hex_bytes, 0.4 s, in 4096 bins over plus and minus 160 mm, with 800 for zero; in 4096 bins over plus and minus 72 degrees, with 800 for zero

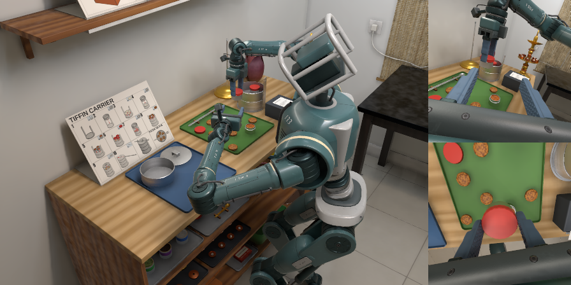R 81 835 1609, 0 100 0, 56 0 83, 53. L 53 801 1382, 28 -1 96, 96 -1 -28, 68. Base. Camera 1050, -1 57 82, 100 3 0

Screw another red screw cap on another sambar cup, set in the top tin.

6766A16317FB8014B79BC7FC80EB8F800800800623800800800
